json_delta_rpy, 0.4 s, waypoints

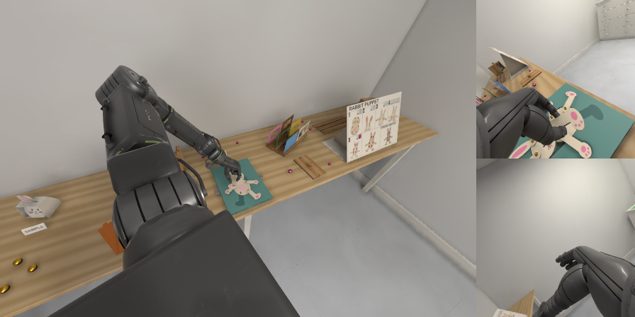R 541 -279 547, 75 63 -21, 65 -76 5, 81, tips 13 -10 103, 18 89 104, 3 90 105, -11 90 102, -24 88 86. L 322 437 87, -10 -22 -97, -91 41 0, 7, tips 13 -26 104, 14 -53 105, 5 -38 53, -9 -36 47, -18 -35 43. Base. Head 56 46. Camera 97 67 670, 39 58 -72, 83 -56 0

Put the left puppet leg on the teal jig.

{"right": {"position": {"x": 0.1, "y": -0.3, "z": -0.1}}, "left": {"position": {"x": -0.1, "y": -53.7, "z": -22.7}, "rotation": {"roll": -0.3, "pitch": -0.3, "yaw": -7.0}, "grip": 0.00, "thumb": {"thumb_x": 1.7, "thumb_y": -14.9, "thumb_z": -4.6}, "index": {"index_x": 1.9, "index_y": 15.1, "index_z": -5.2}, "middle": {"middle_x": 0.0, "middle_y": -0.1, "middle_z": 0.1}, "ring": {"ring_x": -0.3, "ring_y": 0.6, "ring_z": -0.3}, "little": {"little_x": 0.3, "little_y": 0.0, "little_z": -0.1}}, "base": {"forward": -0.2, "left": 0.0, "turn_left": 0.0}, "head": {"pan": -0.1, "tilt": 0.0}}
